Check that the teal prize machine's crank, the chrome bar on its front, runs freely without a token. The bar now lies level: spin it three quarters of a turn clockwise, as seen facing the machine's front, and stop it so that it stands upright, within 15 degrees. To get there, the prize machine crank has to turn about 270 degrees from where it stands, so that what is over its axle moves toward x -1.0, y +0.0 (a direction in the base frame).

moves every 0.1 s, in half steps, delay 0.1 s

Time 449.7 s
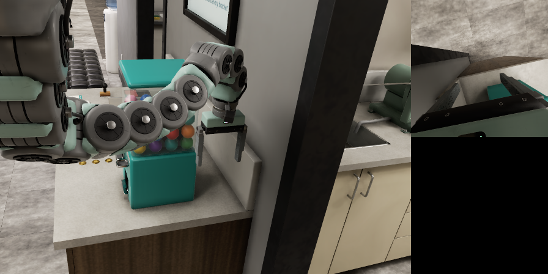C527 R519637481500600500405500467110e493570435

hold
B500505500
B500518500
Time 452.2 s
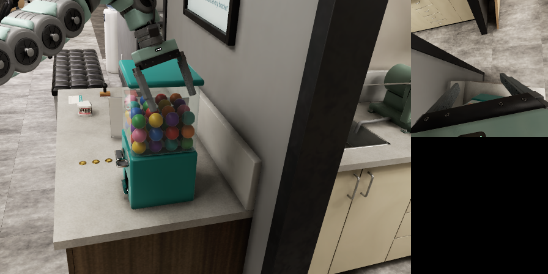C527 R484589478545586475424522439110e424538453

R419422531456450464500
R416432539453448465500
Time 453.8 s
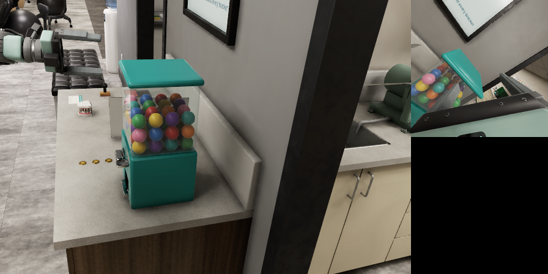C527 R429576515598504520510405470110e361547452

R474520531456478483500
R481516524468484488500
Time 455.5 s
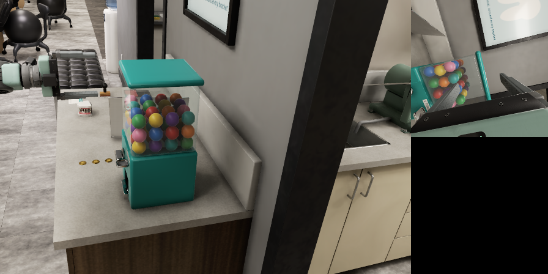C527 R423593521594500533500400500110e360561451

R500546500e500546500
R500546500e500546500
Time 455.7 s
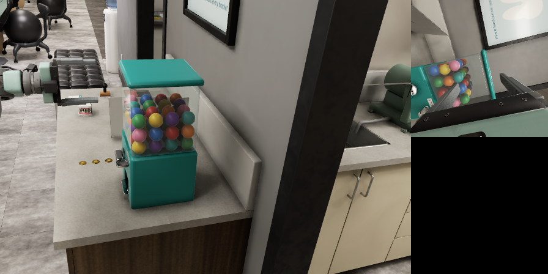C527 R423598521594500533500400500110e360566451

R500538500e498540499
R500538500e500536500
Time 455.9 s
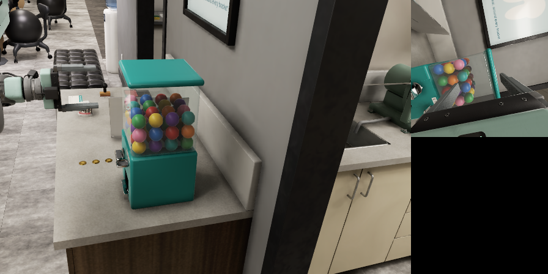C527 R423603521595500533500400500110e360571451

R498542499e497540501
R502546501e500546500
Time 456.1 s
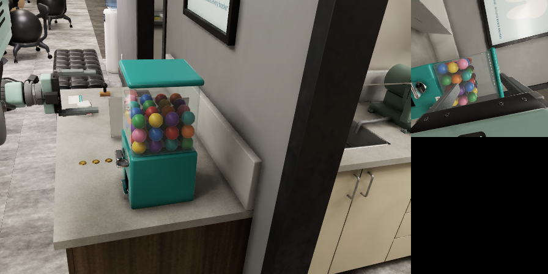C527 R423607521594500533500400500110e359575451

R500546500e500546500
R500546500e500546500
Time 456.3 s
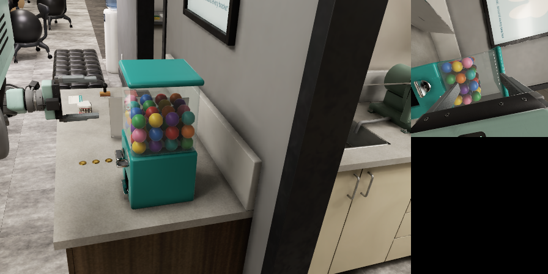C527 R423612521594500533500400500110e359580451

R500548500e500548500
R500548500e500548500
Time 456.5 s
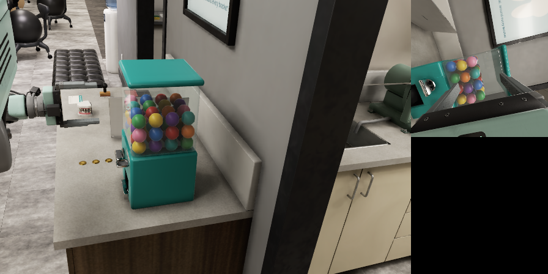C527 R423617521594500533500400500110e359585451

R500548500e500548500
R500548500e500548500
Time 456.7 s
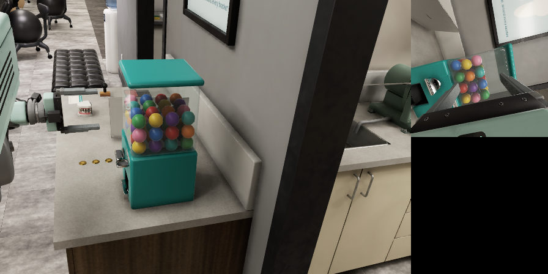C527 R423622521594500533500400500110e359590451

R500546500e500546500
R500546500e500544500
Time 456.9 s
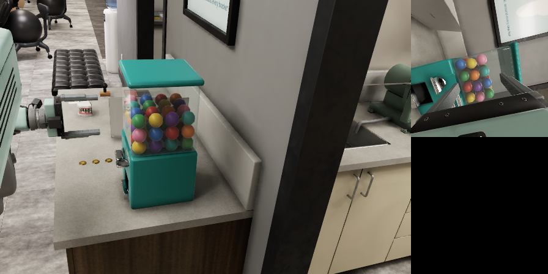C527 R423627521594500533500400500110e359595451

R500546500e500544500
R500546500e500546500
